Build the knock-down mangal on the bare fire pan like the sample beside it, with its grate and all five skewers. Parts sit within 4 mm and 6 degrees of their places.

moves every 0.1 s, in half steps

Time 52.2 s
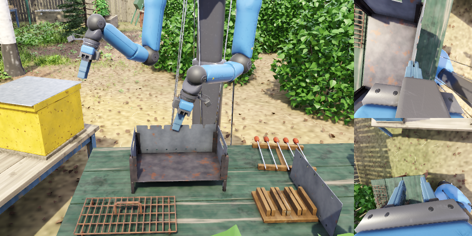C523 R401588567471592474491525596040e468577628 L500630530466594498495500600002e573578591

hold
hold
hold
L500502500500500500524
hold
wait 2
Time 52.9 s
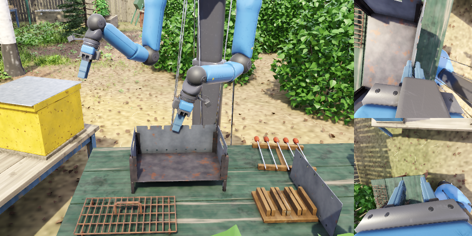C523 R401588567471592473491525596040e468577628 L500631530466594498495500600010e572578591

hold
hold
L502490500
L506474502
L520458495500496500506
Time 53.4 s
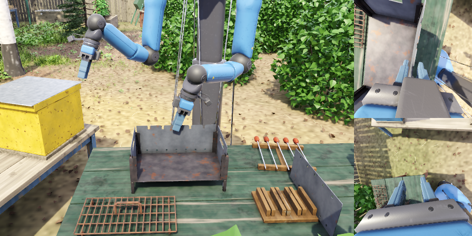C523 R401588567471592474491525596040e468577628 L500628530466594498495500600026e573578591

L541444482500488500500
L566450465500476500500
L588472450500466500500
L601492441500460500500
L605500437500456500500
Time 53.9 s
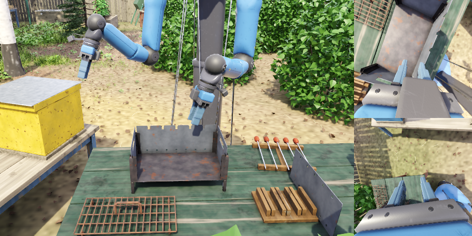C523 R401588567471592473491525596040e468577628 L520619519467594490471500596032e576578595

L605500437500456500500
L605500437500456498500
L605502437500456498500
L607504437500456498500
L609504437498456498500
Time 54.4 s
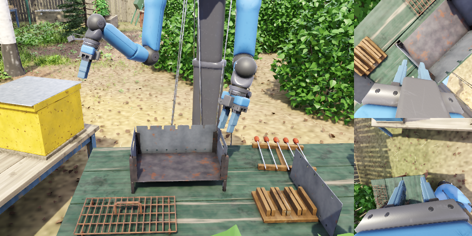C523 R401588567471592473491525596040e468577628 L548619502474594478435499576032e576578593

L607504437498456500500
L607506439500456500500
L607508437500456498500
L607510437500456498500
L609510439500456498500
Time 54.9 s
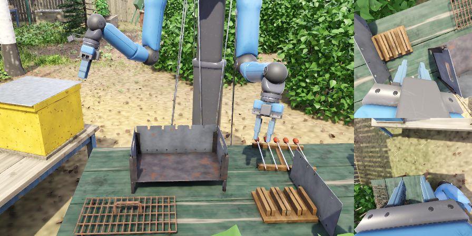C523 R401588567471592473491525596040e468577628 L578621486484594470410499543032e578577582

L609510439498456498500
L609510441498456498500
L607514443500458500500
L601520445500460500500
L578524454500468498500
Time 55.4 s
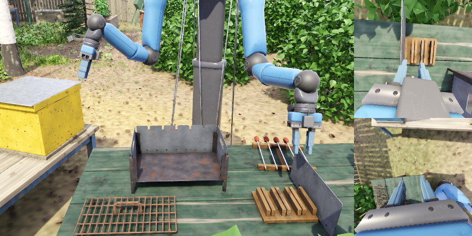C523 R401588567471592473491525596040e468577628 L604624471496594466400499509032e585573567

L548526466500480498500
L523520481
L506510492
hold
hold
